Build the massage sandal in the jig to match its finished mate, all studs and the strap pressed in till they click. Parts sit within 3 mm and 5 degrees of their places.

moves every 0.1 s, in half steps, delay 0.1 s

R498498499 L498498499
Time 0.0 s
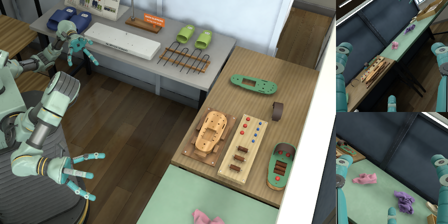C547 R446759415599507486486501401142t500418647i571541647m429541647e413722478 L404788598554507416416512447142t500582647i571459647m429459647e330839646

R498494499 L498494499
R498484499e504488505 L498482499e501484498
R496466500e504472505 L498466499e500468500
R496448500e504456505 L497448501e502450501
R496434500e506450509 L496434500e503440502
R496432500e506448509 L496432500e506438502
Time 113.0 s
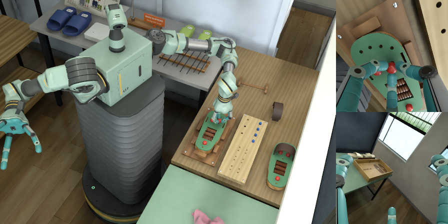C547 R386729415519507402402501480142t500418647i571541647m429541647e435692467 L570841552500600502594500466015t500515646i514492646m486492646e574785621

L499516502
hold
hold
hold
Lt500497499i496502499m504502499
Lt500499500i500500501m501500500
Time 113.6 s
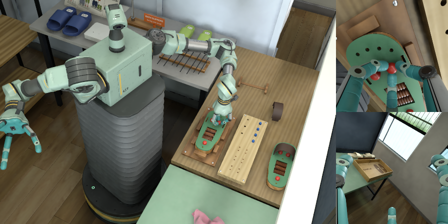C547 R386729415519507402402501481142t500418647i571541647m429541647e435692467 L571844552500600502594500466017t500516647i515491647m486492647e573786621

Lt500502500i501499500m499499500
Lt500503500i502499500m498499500
L499500502t500504499i503498499m497498499
Li504498500m497498500
Lt500502500i502499500
Lt500502500i501499500
hold
Lt500501500m499499500
hold
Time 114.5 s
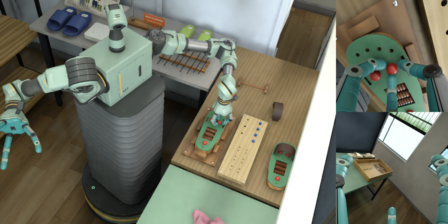C547 R386729415519507402402501480142t500418647i571541647m429541647e435692467 L571844552500600502594500466026t500521646i518489646m482489646e573786621

hold
L500482500498500496500t500498499i497502499m503502499
L503466499495500492500t500490496i487508494m513508494
L513460499489500481500t500497499i496503498m504503498
L521466497481500471500t500489495i486508492m514508492
L532478495476500463500t500504503i506496504m494497504
L543484492474500459500i507496504
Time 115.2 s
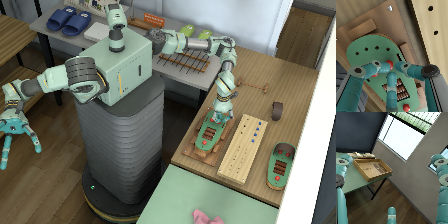C547 R386729415519507402402501480142t500418647i571541647m429541647e435692467 L573839551511599495593488466004t500513643i508496641m492496641e573784625

L558488488477500459500m491495505
L573490483477500461500
L593494477483500470500e498500503
L614498471491500480500
L628504468502500494500
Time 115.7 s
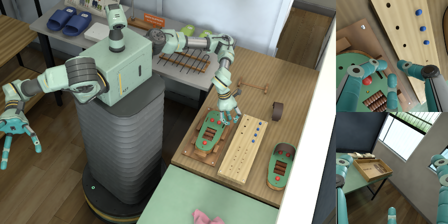C547 R386729415519507402402501481142t500418647i571541647m429541647e435692467 L590837547536591480586459470022t500519647i516491647m484491647e572784628

L629512467507500504500
L609522471
L583524478502500501500
L548518488
hold
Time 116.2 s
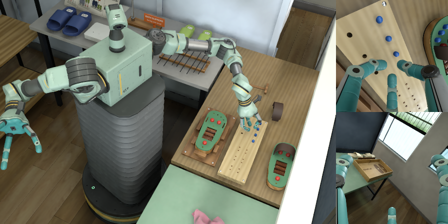C547 R386729414520507402402501480142t500418647i571541647m429541647e435691467 L611841541534592483587462469022t500519647i516491647m484491647e574785620

L504500500
hold
hold
hold
hold
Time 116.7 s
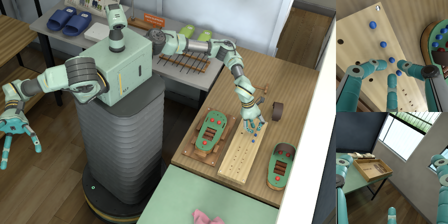C547 R386729415519507402402501481142t500418647i571541647m429541647e435691467 L612842541535592483587461469022t500519647i516491647m484491647e574786619

hold
L497496501
hold
L497496501
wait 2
L501502498503500509500
L505506496509500520500
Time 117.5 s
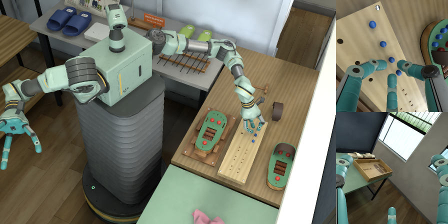C547 R386729415519507402402501480142t500418647i571541647m429541647e435691467 L612842541535592483587462469022t500519647i516491647m484491647e574786619

L512510493514500530500
L514512493516500534500
L514514490518500535500
L513514492518500535500
L510514492517500532500
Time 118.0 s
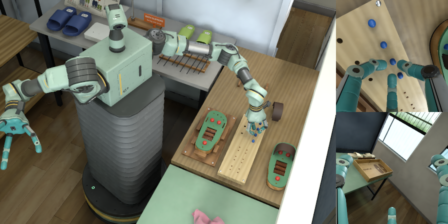C547 R386729415520507402402501480142t500418647i571541647m429541647e435691467 L614845539513599493593486466022t500519647i516491647m484491647e576783607

L509516494515500529500
L505520496
L503524499
L499518502501500503500
L499510502
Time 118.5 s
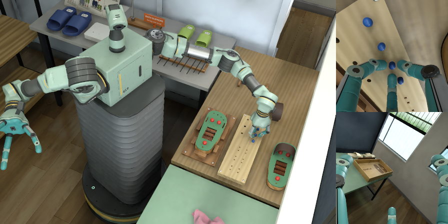C547 R386729415520507402402501480142t500418647i571541647m429541647e435691467 L615850538500600500594500466022t500519647i516491647m484491647e575783597

hold
hold
hold
Lt500495500i496502500m505502500
hold
Lt500494500i496503500m505503500
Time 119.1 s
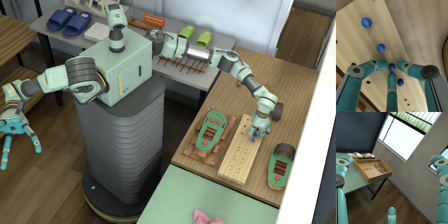C547 R386729415519507402402501481142t500418647i571541647m429541647e435691467 L616850538500600500594500466015t500515647i514492647m487492647e575783596

Lt500494500i495503500m505503500
Lt500495500m505503500
Lt500500499i500500499m505503500
Lt500497498i496502498m503502498
L498502503t500493497i492505496m506504496
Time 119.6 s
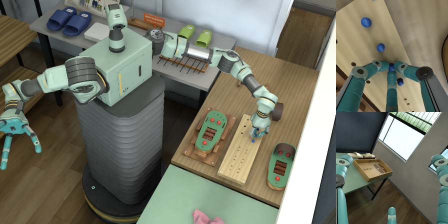C547 R386729415519507402402501481142t500418647i571541647m429541647e435691467 L615850538500600500594500466009t500513647i513493647m491495647e575783596

Lt500492497i491505496m506503496
hold
hold
L498488503
L498474503i493506496
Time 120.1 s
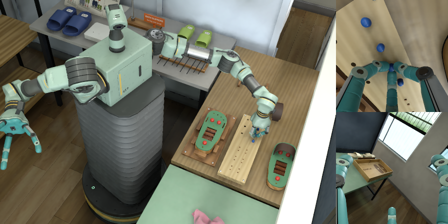C547 R386729415519507402402501480142t500418647i571541647m429541647e435691467 L615850538500600500594500466008t500512647i512493647m491495647e575783596

L498462503
L495454504499500497500
L481454511494500487500
L465458520487500475500
L449462531482500465500
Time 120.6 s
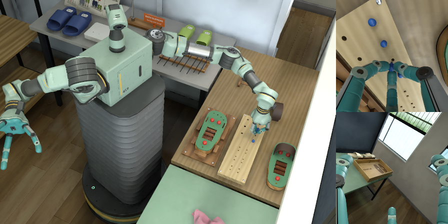C547 R386729414520507402402501480142t500418647i571541647m429541647e434691467 L613841540508600496594491466008t500512647i512493647m491495647e576780603

L437468538479500458500
L427472543478500457500
L415474547479500458500
L400476555483500468500
L387478560488500478500
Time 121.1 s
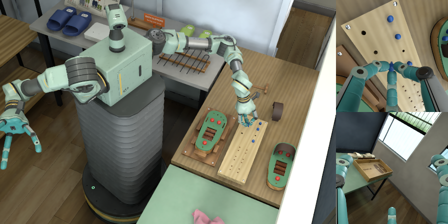C547 R386729415519507402402501481142t500418647i571541647m429541647e435691467 L598836549535592483587461469008t500512647i512493647m491495647e573781627

L381484566496500495500
L381490566503500509500
L394494560509502527500
L409500553511502538500
L425504547514502545500
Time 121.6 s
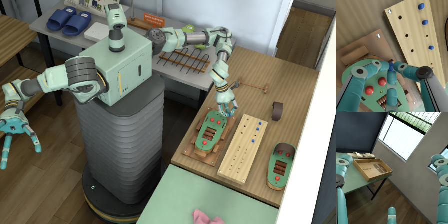C547 R386729415519507402402501481142t500418647i571541647m429541647e435692467 L578835560528595485590468469008t500512647i512493647m491495647e569780639

L433508540516502546500
L441510536521502542500
L448512528525500535500
L465510518521500523500
L480506509
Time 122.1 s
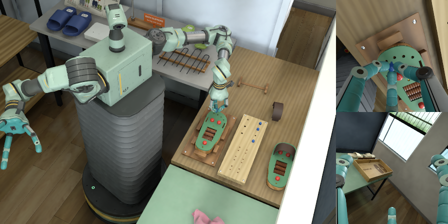C547 R386729415519507402402501480142t500418647i571541647m429541647e435692467 L566838567501600499594499466008t500512647i512493647m491495647e569779639

hold
L496498502
hold
hold
L498506499
L498514499
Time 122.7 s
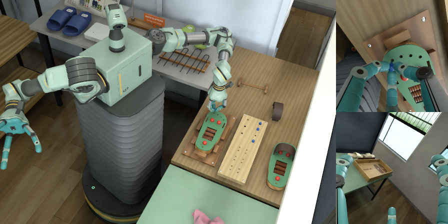C547 R386729415519507402402501480142t500418647i571541647m429541647e435692467 L565838568500600500594500466008t500512647i512493647m491495647e570779638

L498520499
L498522499
L498522499
L497522501
L499516502
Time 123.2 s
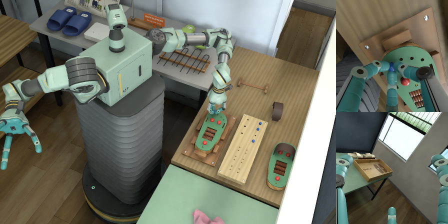C547 R386729415519507402402501480142t500418647i571541647m429541647e435692467 L565843567500600500594500466008t500512647i512493647m491495647e569782637

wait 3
Lt500497498i496503498m503501498
Lt500499500i499500500m500500501
Lt500502500i501499500m499499500
Lt500503500i503499500m498499500
Lt500504500i504498500m497498500
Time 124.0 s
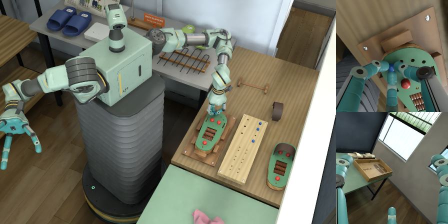C547 R386729415519507402402501481142t500418647i571541647m429541647e435692467 L565844567500600500594500466012t500514647i513492647m489494647e569782637

Lt500504500i504498500m496498500
Li502499500m496498500
Lt500503500i502499500
hold
Lt500501500i501500500
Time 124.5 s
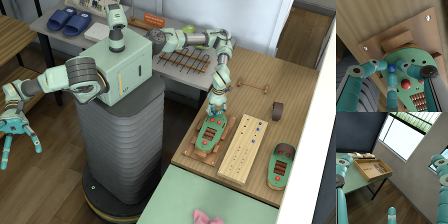C547 R386729415519507402402501480142t500418647i571541647m429541647e435692467 L565844567500600500594500466020t500518647i516490647m485491647e569782637

Li499500500
Li499500500
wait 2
L500482500499500497500t500501500i501500500m499499500
L503468499496500495500
L515460495488502485500
L526466493480502475500
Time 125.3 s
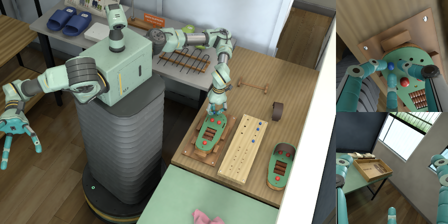C547 R386729415519507402402501480142t500418647i571541647m429541647e435692467 L566841567502600498594497466022t500519647i517490647m484491647e569781638

L541476488477502466500
L550482485478502460500
L561486480483500456500
L571488475489500457500
L589492469492500464500
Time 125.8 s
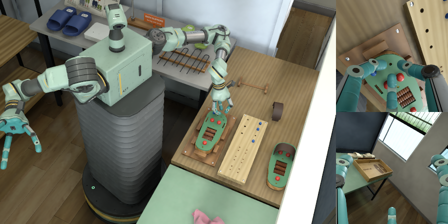C547 R386729415519507402402501481142t500418647i571541647m429541647e435692467 L579837563531594485588466467022t500519647i517490647m484490647e568780642

L606494461496502473500
L620498458
L628504457502502497500
L627510458504502505500
L621516459505502508500
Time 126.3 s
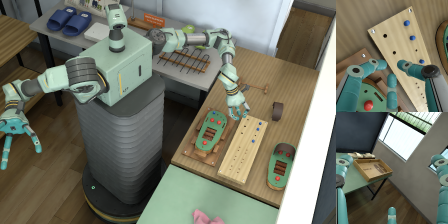C547 R386729415520507402402501480142t500418647i571541647m429541647e435692467 L601838555537592484585460466022t500519647i517490647m484490647e571782634

L600522467502504504500
L576524475501504498500
L545516486
L520508494
hold
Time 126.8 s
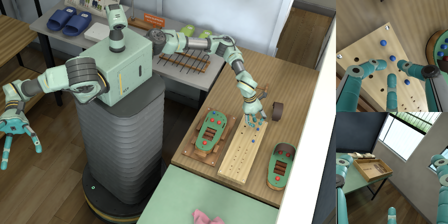C547 R386729415520507402402501480142t500418647i571541647m429541647e435691467 L616842550535592485585462464022t500519647i517490647m484490647e573784626

hold
hold
hold
L501502498503500509500
L507506497509498520500
L512510493512498529500
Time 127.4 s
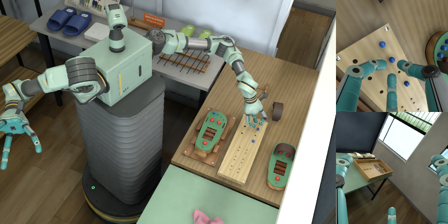C547 R386729415519507402402501481142t500418647i571541647m429541647e435692467 L617843550532594486586465463022t500519647i517490647m484490647e573784624

L514512493514500533500
L514512493515500536500
L514512493515500536500
L512512493513500535500
L509514494512500529500
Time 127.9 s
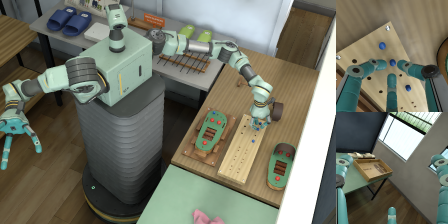C547 R386729415520507402402501480142t500418647i571541647m429541647e435691467 L619846548506600497592493461022t500519647i517490647m484490647e576782610

L505520496
L503524499
L499520502
hold
L499502502500500500500
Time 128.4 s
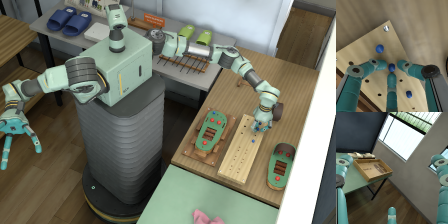C547 R386729415520507402402501480142t500418647i571541647m429541647e435691467 L620850548500600500592500461022t500519647i517490647m484491647e576783603

Lm499500500
Lt500495500i496502500m504502500
Lm504503500
Lt500494500i496503500m504503500
Lt500494500i495503500m505503500
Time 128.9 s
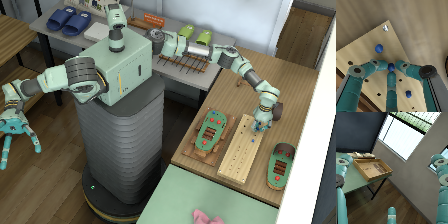C547 R386729415519507402402501481142t500418647i571541647m429541647e435692467 L620850548500600500592500461014t500515647i514492647m487493647e576783603

Lt500494500m505503500
Lt500496500i498501500m505503500
Lt500497498i497502498m503502498
Lt500494497i492505496m507504496
Lt500493496i491505495m507504495
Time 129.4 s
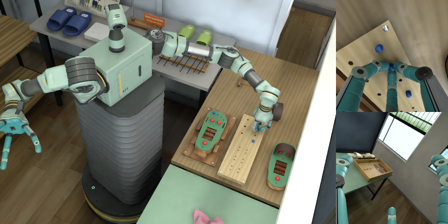C547 R386729415519507402402501481142t500418647i571541647m429541647e435691467 L620850548500600500592500461009t500512647i512493647m490494647e576783603

Lt500494497i492505496
hold
hold
L496488502
L498476503
L498462503
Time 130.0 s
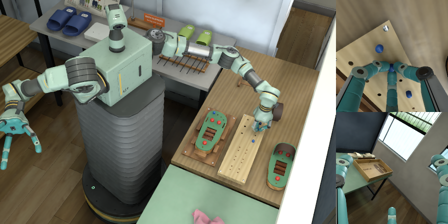C547 R386729415519507402402501480142t500418647i571541647m429541647e435691467 L620849548500600500592500461008t500512647i512493647m490494646e576782603

L495456504499500497500
L481456507496500488500
L466458512490500475500
L450464518485500464500
L440468523482500458500
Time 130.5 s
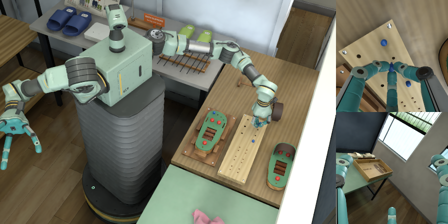C547 R386729415520507402402501480142t500418647i571541647m429541647e434691467 L617841549511599496592488462008t500512647i512493647m490494646e576780613

L429472525481500456500
L418474528481500459500
L403476532484500466500
L389480535487500475500
L380484539495500492500
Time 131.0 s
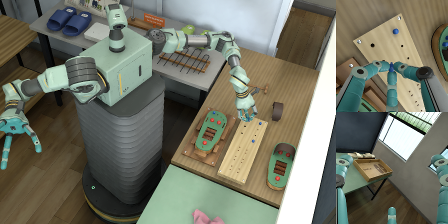C547 R386729415519507402402501481142t500418647i571541647m429541647e435692467 L599836555538591484584459465008t500512647i512493647m490495646e571780634

L379488541502500508500
L392494538508502524500
L406498535512502536500
L423504527515502543500
L433506523516500546500
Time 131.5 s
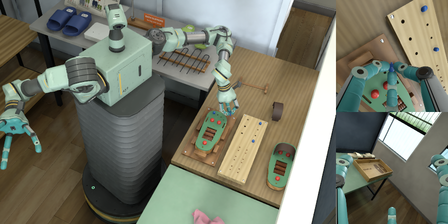C547 R386729415519507402402501481142t500418647i571541647m429541647e435692467 L578836563521597490590477463008t500512647i511493647m490495646e569779639

L440510519519500544500
L449512517520500539500
L465510510516500527500i493506496m507502497
hold
L492500502
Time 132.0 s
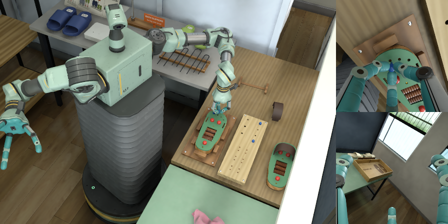C547 R386729415520507402402501480142t500418647i571541647m429541647e435692467 L570838565501600500592499462008t500512647i512493647m490494646e570779636

hold
hold
hold
L499506502
L501514503502500501500
L501520503
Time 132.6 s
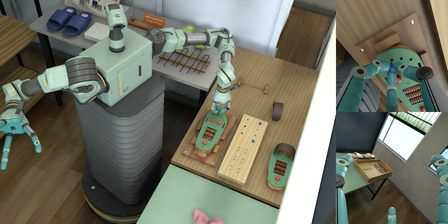C547 R386729415519507402402501480142t500418647i571541647m429541647e435692467 L570839565500600500592500462008t500512647i512494647m490494647e570780636

L499522502
L499522502i492505496m506504497
L497520501
L499514502
hold
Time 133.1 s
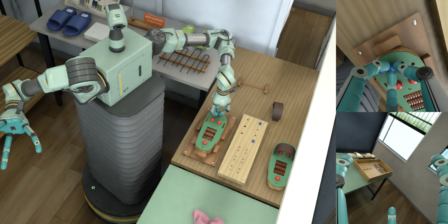C547 R386729415519507402402501480142t500418647i571541647m429541647e435692467 L570844565500600501592501462008t500512647i512493647m490494647e570782635

hold
hold
L497500501t500497498i496502498m503502498
Lt500499500i499500500m501500500
Lt500501500i501499500m499499500
Lt500503500i503499500m497498500
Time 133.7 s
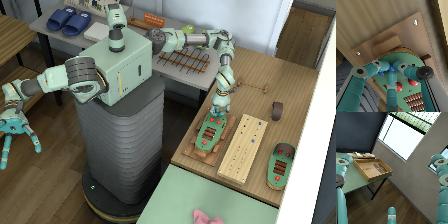C547 R386729415519507402402501480142t500418647i571541647m429541647e435692467 L570844565500600501592501462010t500513647i512493647m489494647e570782635

Lt500504500i504498500m496498500
Lt500504500
L499498502t500504500i501499500
Lm499499500
Lt500503500
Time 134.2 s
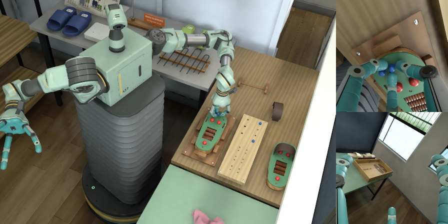C547 R386729415519507402402501480142t500418647i571541647m429541647e435692467 L570844565500600501592501462019t500518647i515491647m486492647e570782635

Lt500501500
Lt500499500
Lt500499500
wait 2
L500482500499502497500t500502500i502499500m498499500
L502468497496502495500
L508462491489506484500t500501500
L517468485483508475500
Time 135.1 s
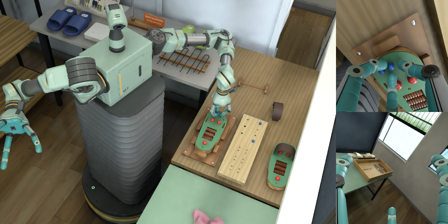C547 R386729415519507402402501480142t500418647i571541647m429541647e435692467 L571840564504600498592495460022t500519647i517490647m484491647e570781636

L525478476480510465500e497490512
L534482470480510461500
L541486462482510458500
L549488453486512460500
L563490439488514466500
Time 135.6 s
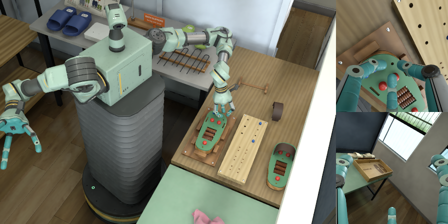C547 R386729415519507402402501481142t500418647i571541647m429541647e435691467 L578837558527595486585469456022t500519647i517490647m484491647e570780636

L577494428491516473500
L589498417496516483500
L596504414502518494500
L597510413506518502500
L594516418508518505500
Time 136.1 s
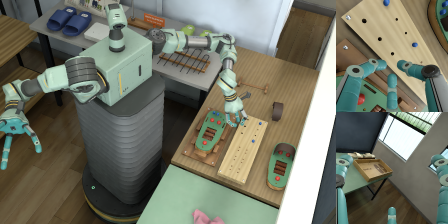C547 R386729415519507402402501480142t500418647i571541647m429541647e435691467 L596838542535592480575460448022t500519647i517490647m484491647e573782624

L578520431508518503500
L557524449504516498500
L533516471502512494500
L515508488
hold
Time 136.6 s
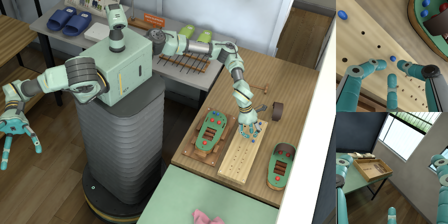C547 R386729415520507402402501480142t500418647i571541647m429541647e434691467 L608842532533592480570462439022t500519647i517490647m484491647e575784613

hold
hold
hold
L502502497505500510500
L506506494511500519500
L510510492516500527500
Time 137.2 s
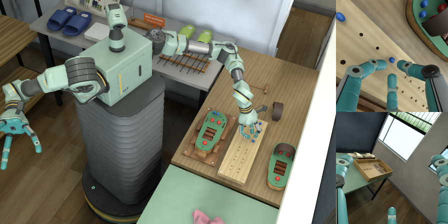C547 R386729415519507402402501481142t500418647i571541647m429541647e434691467 L608843531530594482571466438022t500519647i517490647m484491647e575784611

L513512492520500532500
L513514492520500535500
L513512492520500535500
L510514492517500532500
L509514494514500526500
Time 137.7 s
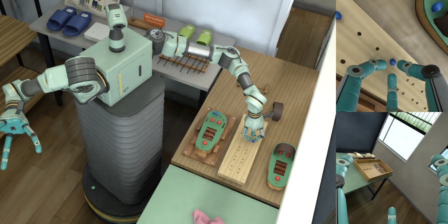C547 R386729415519507402402501480142t500418647i571541647m429541647e434691467 L610846530510599494575489435022t500519647i517490647m484491647e576781596

L505520496511500516500
L503522499
L500518500
hold
L499502502500500500500
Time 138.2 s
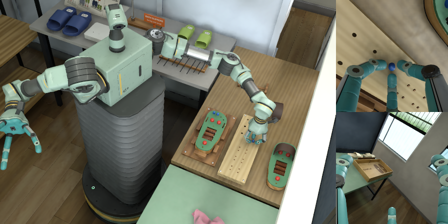C547 R386729415520507402402501480142t500418647i571541647m429541647e434691467 L611850529500600500576500435022t500519647i517490647m484491647e575782589

Li500501500
hold
Lt500496500i496503500m504502500
Lt500495500
Lt500495500i496503500m504502500
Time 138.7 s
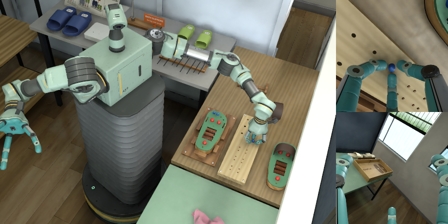C547 R386729415519507402402501481142t500418647i571541647m429541647e434691467 L611850529500600500576500435015t500515647i514492647m486492647e575782589

Lt500495500i496503500m505503500
Lt500495500i496502500
Lt500495500i496502500m505503500
Lt500498499i497501499m502501499
Lt500496497i493504496m507504496
Lt500495496i492505495m507504495
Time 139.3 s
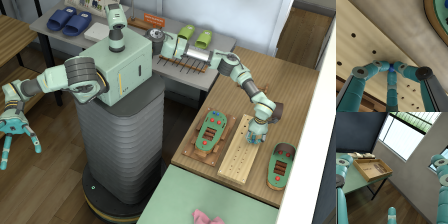C547 R385729415519507402402501481142t500418647i571541647m429541647e434691467 L611850529500600500576500435010t500512647i512493647m489494647e575782589

Li493504496
hold
Lt500495498
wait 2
L499488502
L499476502
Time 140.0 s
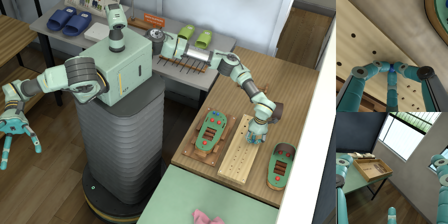C547 R386729415520507402402501480142t500418647i571541647m429541647e434691467 L611850529500600500576500435009t500512646i511494646m490494646e575782589

L499462502
L495456504498500499500
L485456512493500488500
L473460523486500477500
L464464534480500465500
